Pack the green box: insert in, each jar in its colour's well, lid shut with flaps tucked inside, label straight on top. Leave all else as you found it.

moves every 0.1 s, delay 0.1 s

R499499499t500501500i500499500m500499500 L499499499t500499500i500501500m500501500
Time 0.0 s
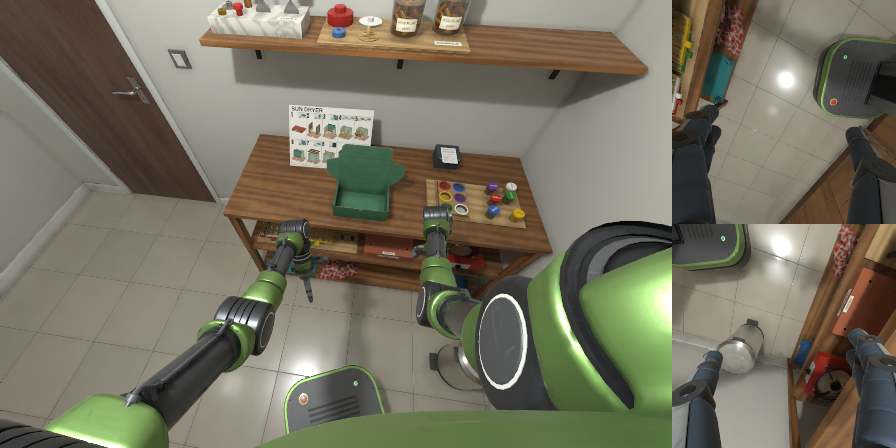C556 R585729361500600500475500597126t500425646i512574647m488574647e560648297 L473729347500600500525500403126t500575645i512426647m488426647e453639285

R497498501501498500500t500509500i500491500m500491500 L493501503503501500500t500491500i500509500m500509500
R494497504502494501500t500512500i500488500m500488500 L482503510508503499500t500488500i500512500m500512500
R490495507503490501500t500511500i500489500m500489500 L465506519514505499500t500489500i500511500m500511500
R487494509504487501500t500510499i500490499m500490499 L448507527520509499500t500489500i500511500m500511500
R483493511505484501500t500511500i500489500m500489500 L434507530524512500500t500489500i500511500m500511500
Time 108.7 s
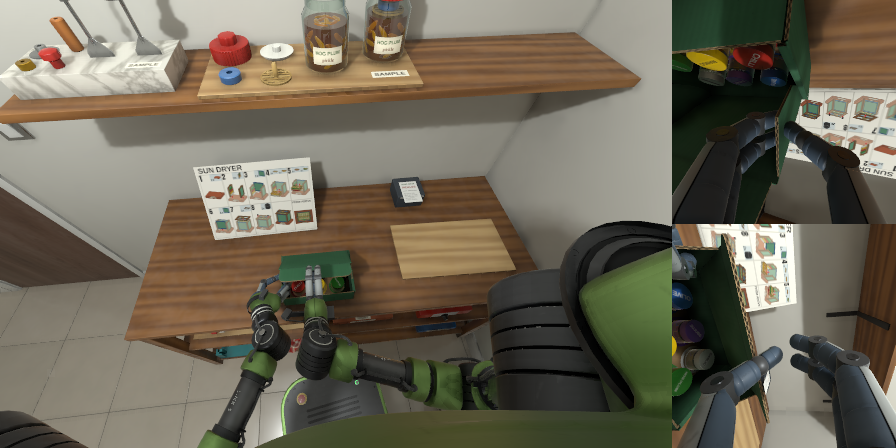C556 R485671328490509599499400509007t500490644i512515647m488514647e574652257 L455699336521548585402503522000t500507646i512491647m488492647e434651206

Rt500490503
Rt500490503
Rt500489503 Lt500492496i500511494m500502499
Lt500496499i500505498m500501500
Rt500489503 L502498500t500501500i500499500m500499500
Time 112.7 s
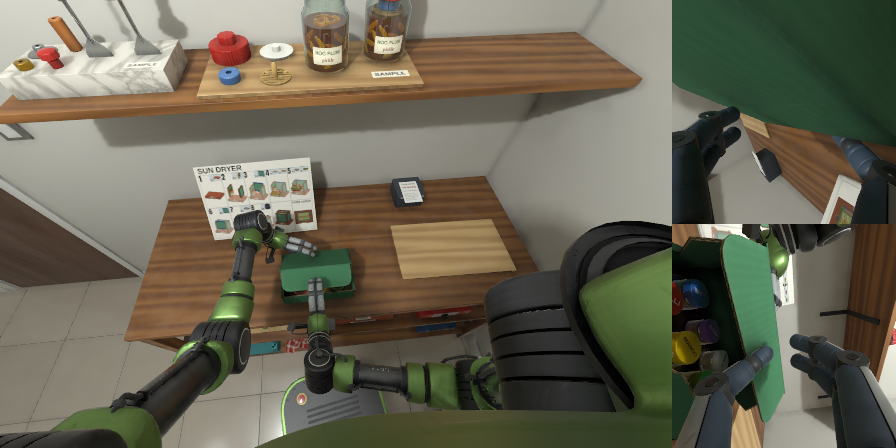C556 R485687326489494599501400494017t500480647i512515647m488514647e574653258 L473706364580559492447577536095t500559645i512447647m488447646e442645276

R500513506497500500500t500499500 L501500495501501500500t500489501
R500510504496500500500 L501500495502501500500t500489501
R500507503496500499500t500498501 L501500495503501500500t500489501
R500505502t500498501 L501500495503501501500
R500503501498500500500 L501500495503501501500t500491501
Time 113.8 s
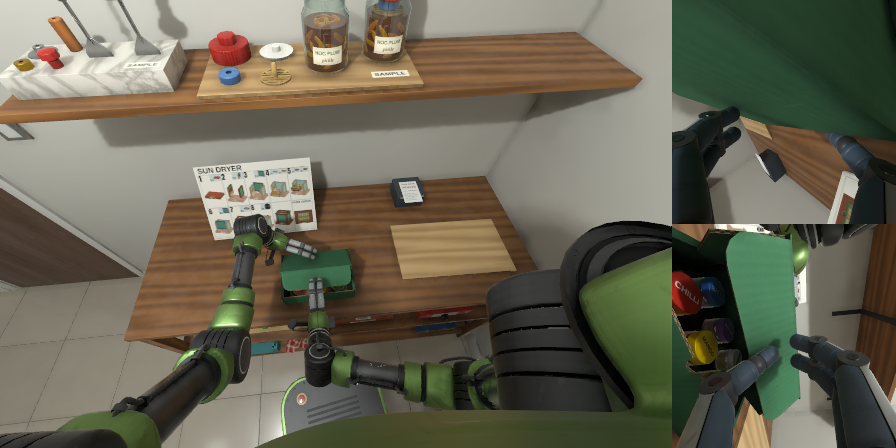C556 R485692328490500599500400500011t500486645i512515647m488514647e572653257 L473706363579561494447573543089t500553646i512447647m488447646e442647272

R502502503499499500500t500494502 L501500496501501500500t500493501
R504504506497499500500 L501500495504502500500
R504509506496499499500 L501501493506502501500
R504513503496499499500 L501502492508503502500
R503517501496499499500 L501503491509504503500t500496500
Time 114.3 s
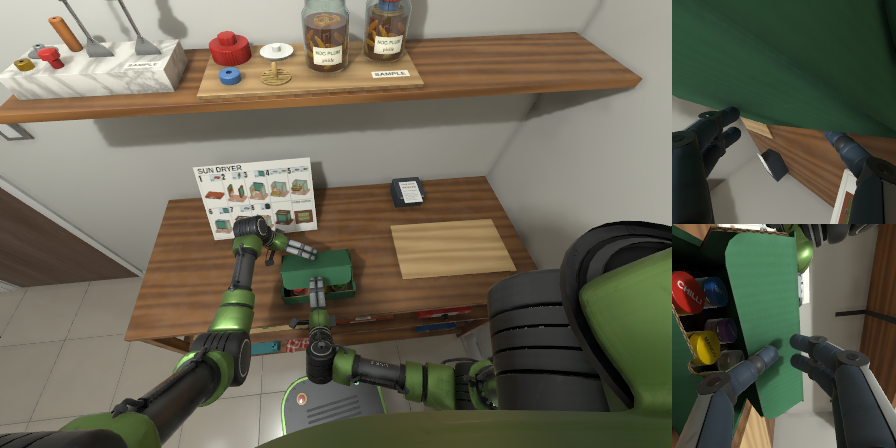C556 R485694330489502599500400502012t500485645i512515647m488514647e573653257 L473706362579561496447571546087t500551646i512447646m488447646e442648271

R502520500497500499500 L501504491510504503500i500501500
R501519500496500499500 L501504491510504503500t500497500
R501518501495500499500 L501505491511504503500t500498500
R501516500494500499500 L501505492510504503500
R501515500494500499500 L501505492510504503500t500498500i500502500
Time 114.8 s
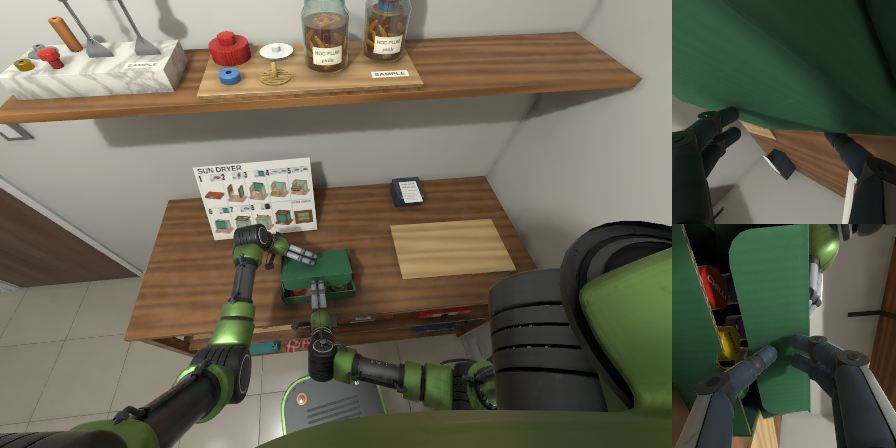C556 R486701330488508599499400508013t500484646i512515647m488514647e572653257 L473707361576565501447562558088t500552646i512446646m488447646e443651264

R501514500494500499500t500501499i500499500 L500505493509504503500t500498500i500502501
R500513500494500499500t500504499 L500505493508504502500t500498500
R500509501495500499500t500504499 L499505494506503502500t500498500
R500505502i500500501 L499505495504503501500t500498500
Rm500502501
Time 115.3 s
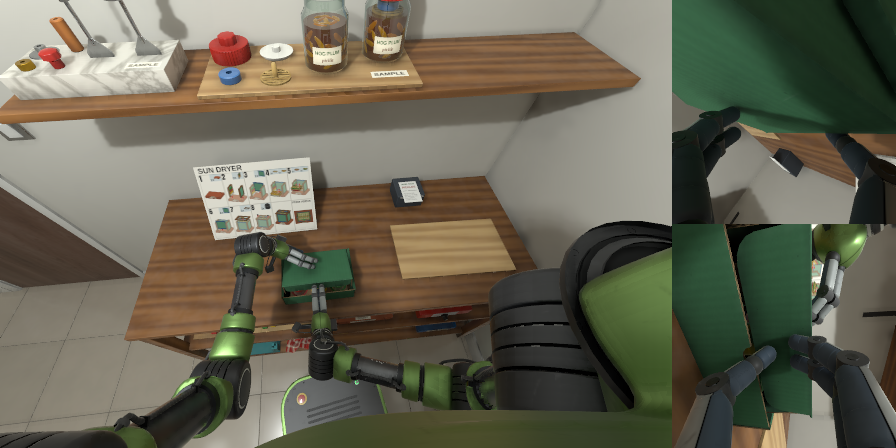C556 R486707329488516598498401515012t500484646i512513646m488513646e571653257 L473708360574567506448552568089t500553646i512447647m488447646e443652259

Ri500502502 Lt500499500
R500500503i500503502m500504502
hold
Ri500505503m500505503
Rm500506503 Lt500499500
R500499501i500505503 L500503496501501501500i500502499
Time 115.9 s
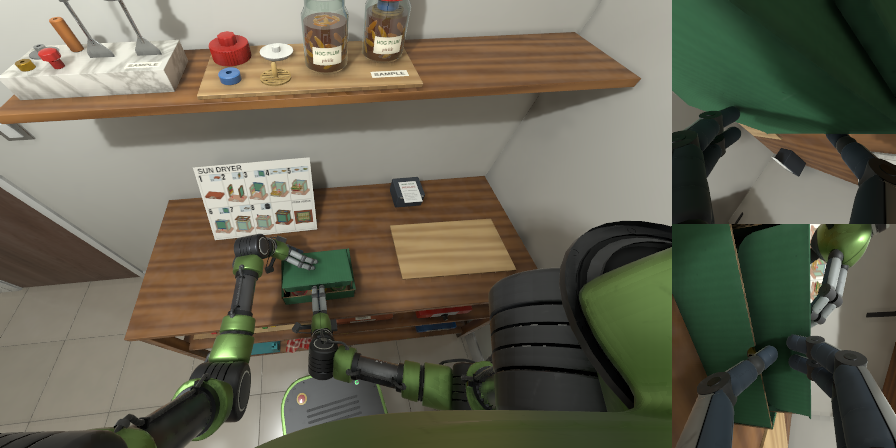C556 R486707328488517598498401517010t500485646i512512646m488512646e571653257 L473709360574567506449550570089t500553645i512447647m488447646e443652258

R501497496i500506502m500506502 L499504495503502501500t500500501
R503496491i500506502m500506502 L499505494506503502500
R505494488m500507502 L498507492509505503500
R512494488499500500500i500507502 L498508491513507504500i500503501
R525495492i500502501m500502501 L498508491515508504500
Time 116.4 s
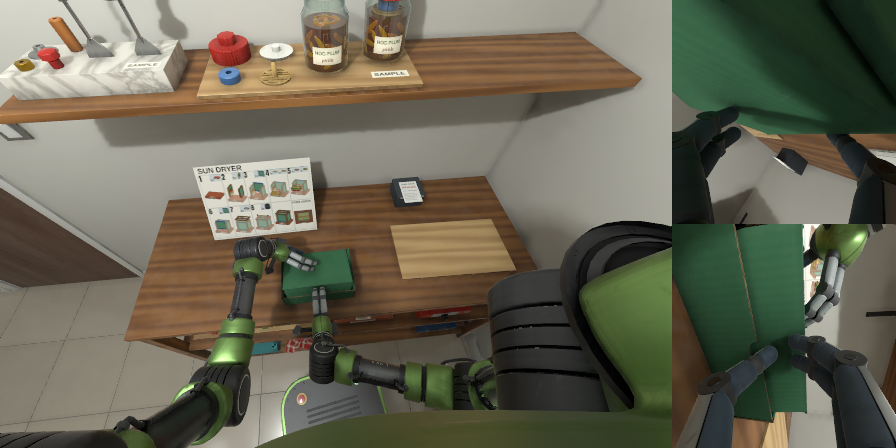C556 R486707326488517598498401517013t500485646i512515647m488516647e573653257 L473709358574567508450547573090t500554646i512446646m488447646e443653256

R541496496498500500500i500498499m500497499 L497508492515508505500t500499499
R558496500497500500500i500496499 L497508492515508505500i500503501
R568496503496500500500m500496499 L497507493514508504500
R569496508495501499500i500498499m500498499 L496506494511508503500
R564496512496500499500 L496505495509507502500
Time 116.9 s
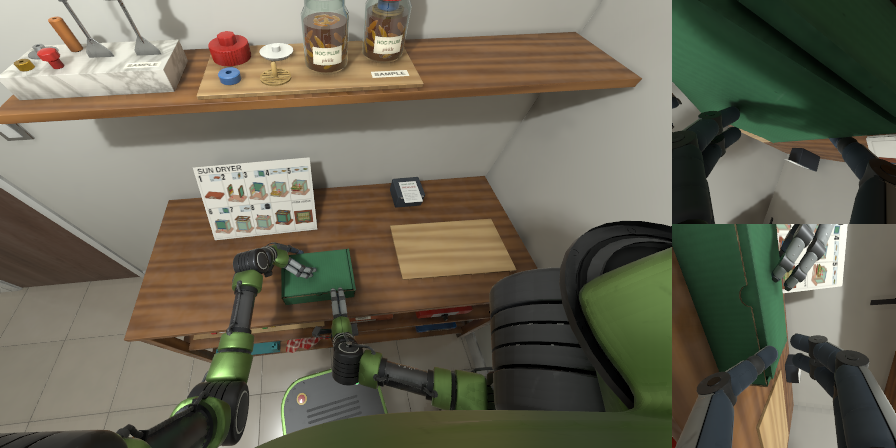C556 R504705325488521597498402521013t500485646i512515647m488515647e587647250 L472712356571569513457528586090t500555645i512447647m488447646e443654249

R555497517496500499500 L496504496506506502500
R545497522495500499500
R536497528495501499500
R532498533494501499500
R530498544494500499500 L495499498
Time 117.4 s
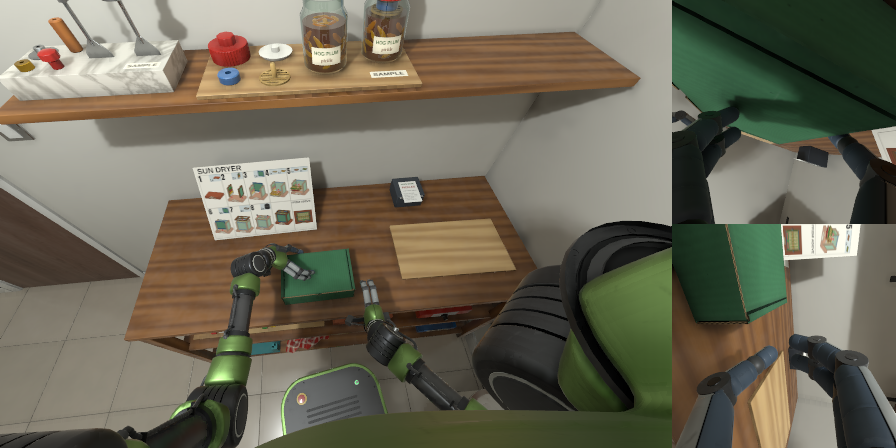C556 R525705333489529595496404529012t500485646i512514647m488514647e583641223 L471712356571569514462521590091t500555645i512446647m488447646e442655248

R531498558492500499500 L493490500t500498501i500504501
R532498570491500499500 L489482500497496500500
R533499577489500499500 L484476501489490498500i500501500
R534499580489500499500 L481475499481484496500i500498499
R535499580488500499500 L479475499476481495500t500501500
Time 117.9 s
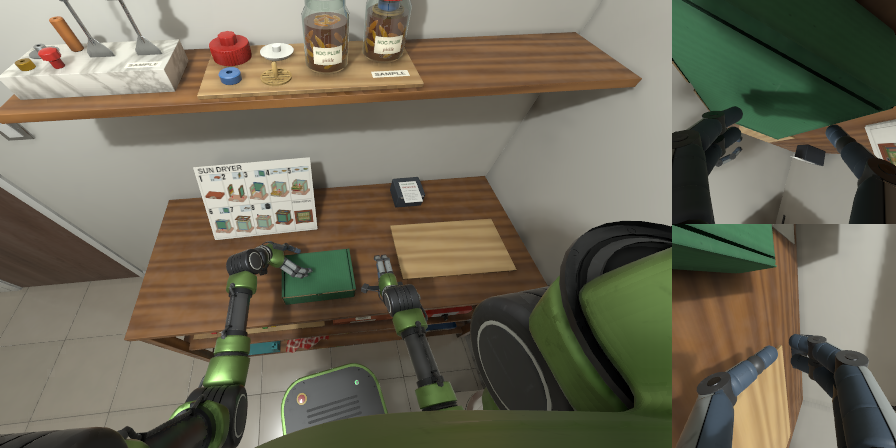C556 R539705356490540591496408539012t500485646i512514647m488514647e555649229 L469708356571569513459525588088t500553646i512449647m488447646e443655248

R539500578490500499500 L478476498474479495500
R543501575492500499500 L477476497473478495500i500499500
R549502570499500499500 L481480497478483496500
R555503565508500500500
R559505559515501501500 L495494498494496499500
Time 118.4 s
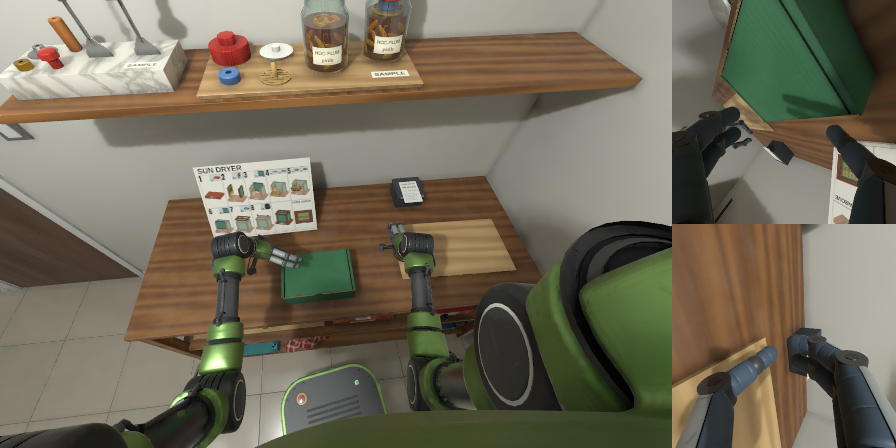C556 R554706388489550586494414550012t500485646i512514647m488514647e551656263 L460699355573568510441555559089t500554646i512447646m488447646e441653253

R562506553518501502500
R558506545517501502500
R550505536515501501500
R535503525510501500500
R519502513506501500500
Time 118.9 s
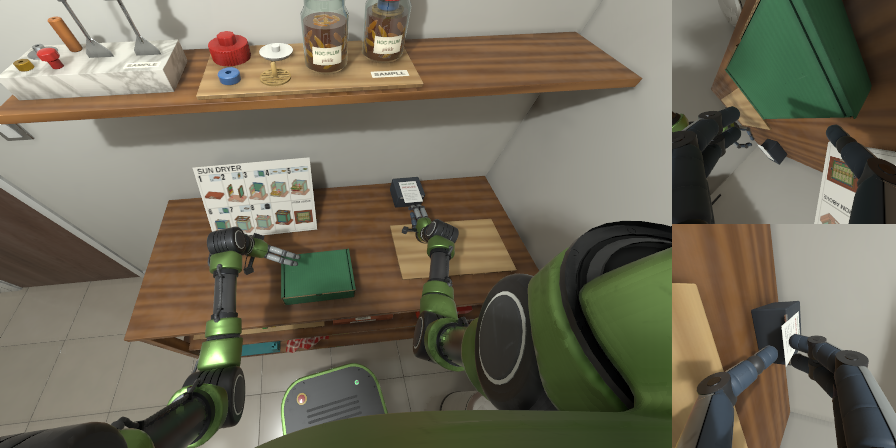C556 R577708410488531594497405531012t500485646i512514647m488514647e558653283 L459697355573568509439558554090t500554646i512447647m488447646e440653255

R508500504
hold
hold
hold
hold
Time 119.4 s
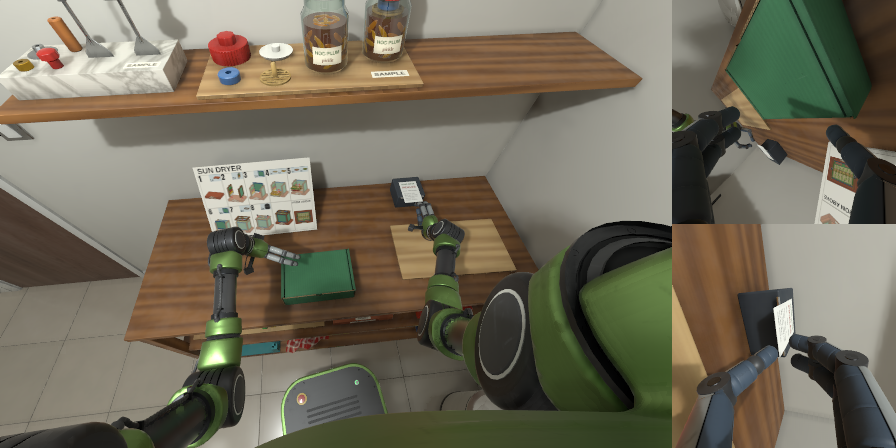C556 R583709414489526596497403526012t500485646i512514647m488514647e560651287 L459697355573568509439558554090t500554646i512447647m488447646e441653255

hold
R498499499 L499500499
hold
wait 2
R499500501i500501500m500501500
R498507510t500497500i500503500m500503500
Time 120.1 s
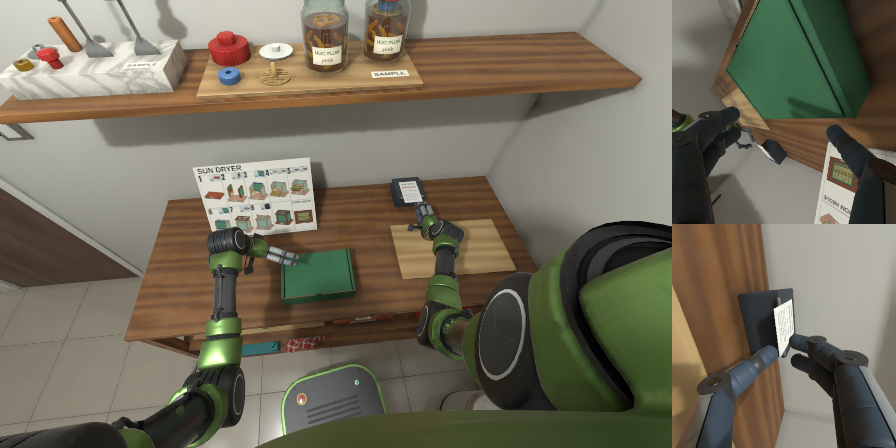C556 R582709414489526596497403526012t500485646i512514647m488514647e560652287 L459697355573568509439558554090t500554646i512447647m488447646e441653255

R498513520
R497514526
R497510526
R497505524
R497501522
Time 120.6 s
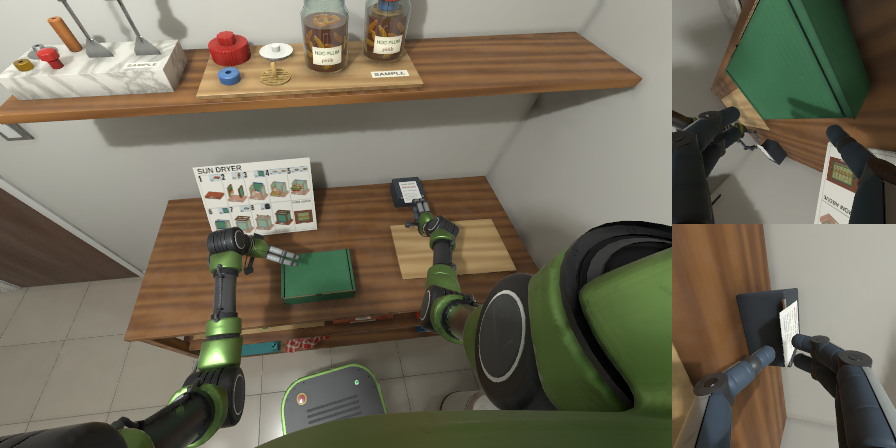C556 R581713421489526596497403525017t500482646i512516647m488517647e562648296 L459697355573568509439558554090t500554646i512447647m488447646e441653254

R498499515
hold
hold
hold
hold
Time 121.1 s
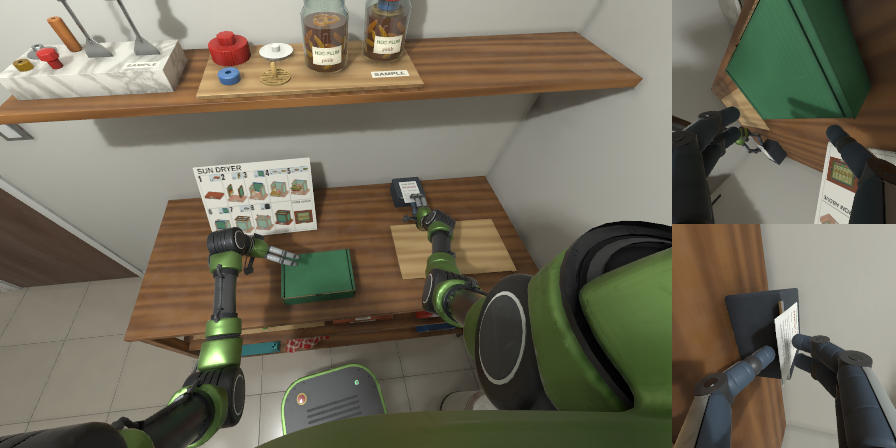C556 R581714427489526596497403526018t500482646i512517647m488517647e564644304 L459697355573568509439558554090t500554646i512447647m488447646e441653254

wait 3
R500498499
hold
hold
Rt500506500i500495500m500495500 L500500499497497499500t500493499i500509500m500509500
L501500499495495499500t500489499i500512500m500512500
Rt500506500i500495500m500495500 L502501499493494498500t500489500i500512500m500512500
Rt500506500i500495500m500495500 L503501499492494498500t500488500i500512500m500512500
Rt500506500i500495500m500495500 L503501499492493498500t500488500i500512500m500512500
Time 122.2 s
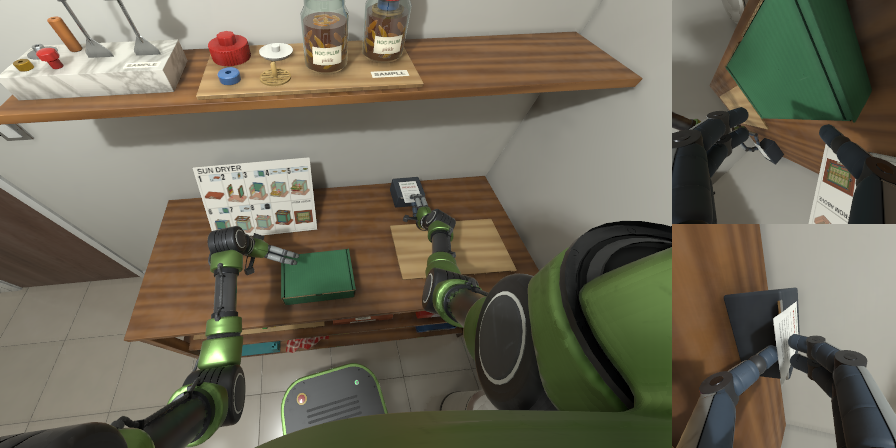C556 R581713428489526596497403526008t500487646i512512647m488513647e564644304 L459698355573567509438561549070t500545645i512457647m488457646e441653255

Rt500506500i500495500m500495500 L503500499491493499500t500488500i500512500m500512500
Ri500494500m500495500 L502500499492493499500t500488500i500512500m500512500
R500498498t500503499i500498499m500498499 L502500499492493498500t500488500i500512500m500512500
R500492495t500506497i500496498m500496498 L502501499492493498500t500488500i500512500m500512500
R500486492t500509495i500494497m500494497 L502501499491493498500t500488500i500512500m500512500
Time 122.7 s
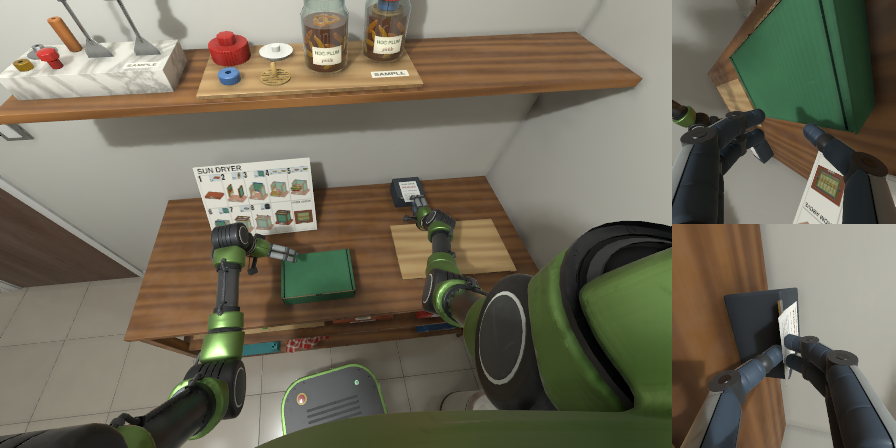C556 R581713427489526596497403526000t500492647i512508648m488508647e564644304 L460698355574567508435568535035t500527645i512474647m488474647e441652258

R501476488t500509495i500494497 L503501499491493498500t500497499i500503499m500503499
R500467485t500509496i500492497m500493497 L503500498492493498500t500498500i500503500m500502500
R497458484 L503501498492493498500t500498500i500502500m500501500
R491455480i500493497 L502501498492494498500t500494499i500505499m500504499
R478463472 L502501499492494498500t500499500i500501500m500501500
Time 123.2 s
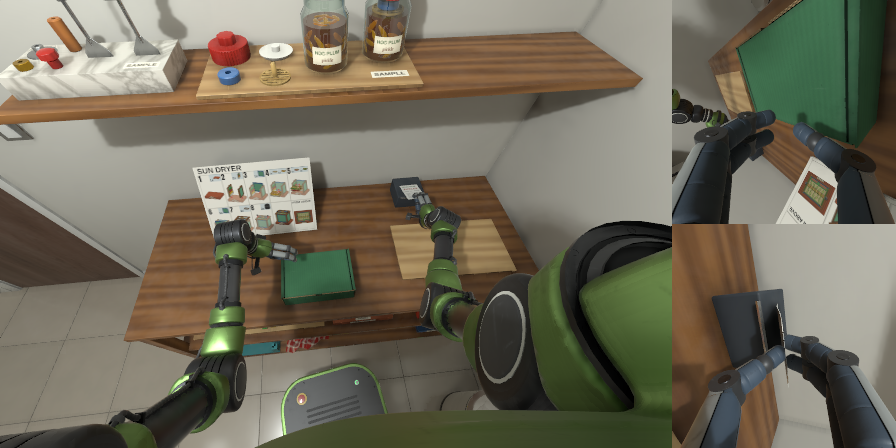C556 R581704423489526596497403526000t500494645i512507647m488508647e561649295 L462699355575565508435573520017t500518645i512483647m488483646e440651261

R464474463 L502501499491493498500t500497499i500503499m500503499
R453486456 L502501499491493498500t500500501i500500501m500501501
R447493453 L502500499492493498500t500499500i500501500m500501500
R444497452 L503500499492493499500t500495498i500503499m500503499
R444499451 L503501499492493499500t500501500i500500501m500501500
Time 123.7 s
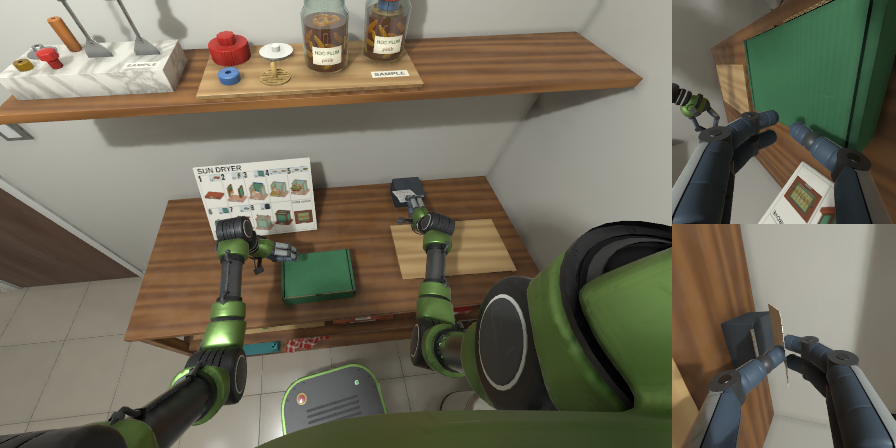C556 R567694409489526596497404526000t500494645i512507647m488508647e554654276 L463699355576564507436576505011t500514645i512486646m488486646e440651264

R444500451 L503501499492493498500i500499501m500500501
R444500452 L503501499492494498500m500499501
R444500452 L503501499491494498500
R444500452 L503500499491493498500
R444501452 L503501499492493498500
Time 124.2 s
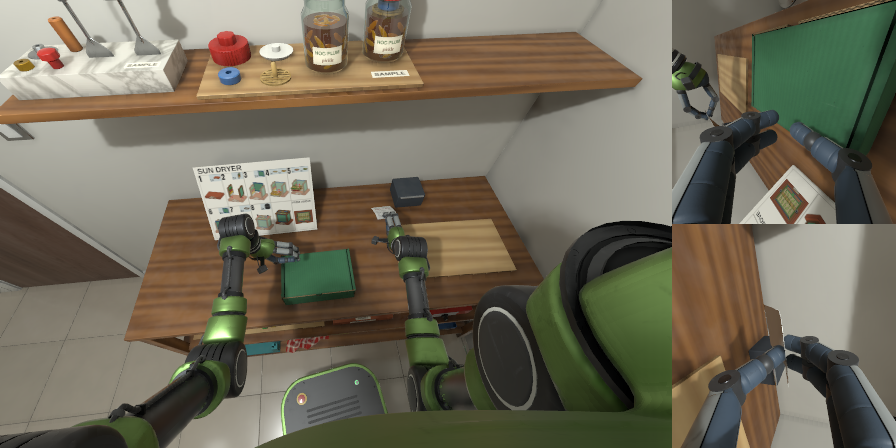C556 R544694390490526596497403526000t500494645i512507647m488508647e551655255 L464700355577563507438577489012t500515645i512486647m488486647e440650267

R444501452 L503501499492493498500
R444500452 L502501499492493498500
R444500452 L502500499492494499500
R444500452 L502500499494495499500
R444500452500499500500
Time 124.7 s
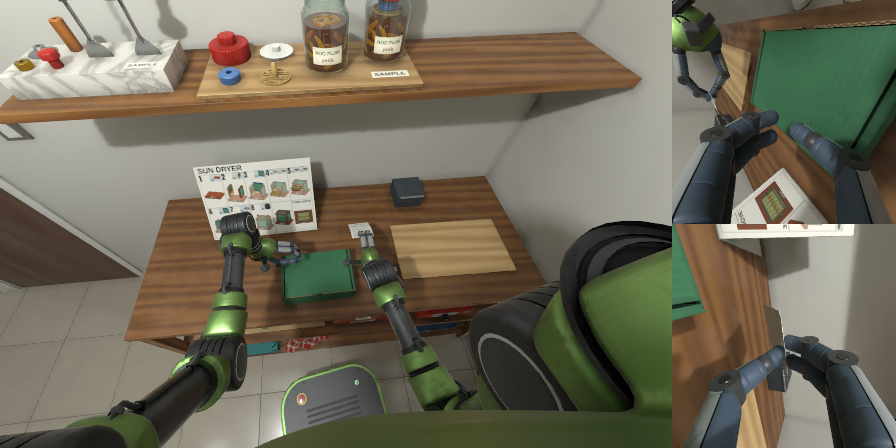C556 R521694370490526596497403526000t500494645i512507647m488508647e559653242 L465700355578562507442577474012t500515645i512486647m488486647e440648269

R444500451
R445500452
R446500453
R449500456
R455500462500499501500
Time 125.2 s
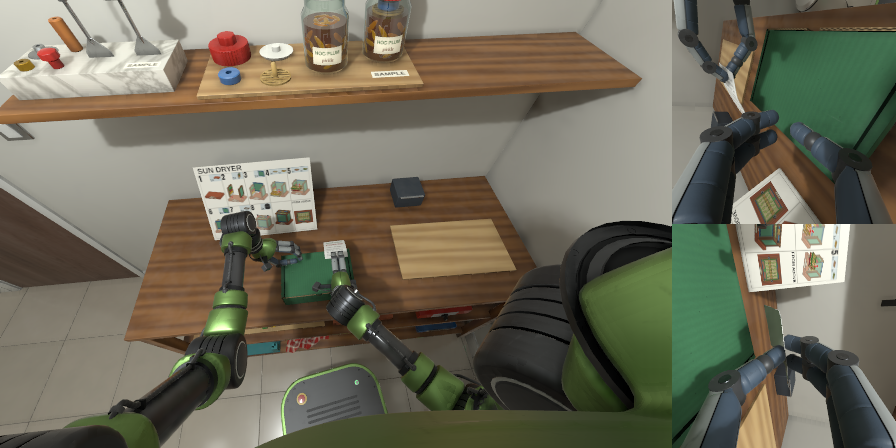C556 R498695351489526596497403526000t500494645i512507647m488508647e569653246 L466701355578562508443576470012t500515645i512486647m488486647e440648270

R465500469
R477500480500499500500
hold
hold
hold
